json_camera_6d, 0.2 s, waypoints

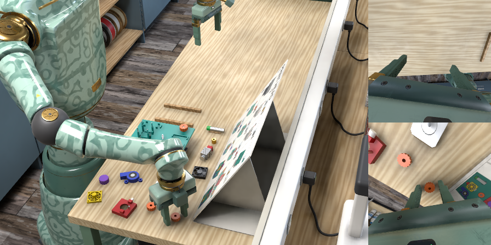R -22 243 1389, 6 79 61, 84 -37 40, 42. L 83 -307 1862, 7 79 61, -60 52 -61, 110. Base. Camera 1055, -6 -79 -61
{"right": {"position": [-0.022, 0.243, 1.389], "rotation": [-0.544, -0.486, 0.685, 0.837, -0.374, 0.400], "gripper": 0.042}, "left": {"position": [0.083, -0.307, 1.862], "rotation": [0.797, 0.323, -0.510, -0.599, 0.523, -0.606], "gripper": 0.110}, "base": [0.000, 0.000, 0.000]}

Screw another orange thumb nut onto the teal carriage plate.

{"right": {"position": [-0.022, 0.243, 1.388], "rotation": [-0.544, -0.485, 0.685, 0.837, -0.374, 0.400], "gripper": 0.019}, "left": {"position": [0.083, -0.307, 1.863], "rotation": [0.797, 0.323, -0.510, -0.599, 0.523, -0.606], "gripper": 0.110}, "base": [0.000, 0.000, 0.000]}
